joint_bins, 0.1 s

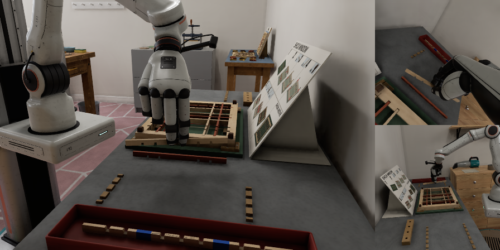R joints 0 10 108 -60 60 70, 626 -107 65, 1 -1 -100, 47 -88 1, 1, tips 21 56 176, 34 77 178, 8 78 178, -14 59 80, -31 59 73. Torso joints 380. Camera 929 -645 314, -43 84 -34, 89 46 0

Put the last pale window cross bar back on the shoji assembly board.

118 126 129 123 139 136 0 128 128 128 128 128 128 128 128 128 128 128 128 128 128 128 128
